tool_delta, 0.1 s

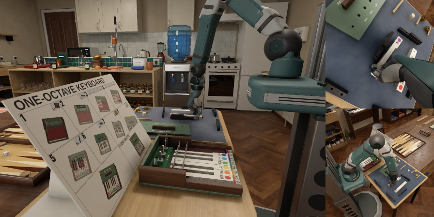R 203 318 966, 57 80 -18, -76 60 25, 0, tips 48 62 107, 20 50 123, 6 40 64. Base. Camera 341, 0 28 96, 100 1 0

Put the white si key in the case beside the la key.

R498489509t484505500i501499500m500500501 B500500500
